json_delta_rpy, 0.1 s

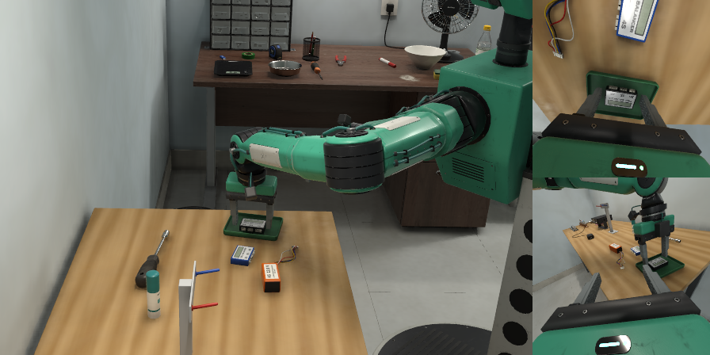R 307 350 109, -21 95 -22, 98 22 0, 78. L 385 522 31, 8 -14 -99, 84 54 -1, 70. Camera -622 1587 821, 61 -67 -42, -73 -68 3

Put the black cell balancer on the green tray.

{"left": {"position": {"x": -3.1, "y": 0.3, "z": 15.8}}}
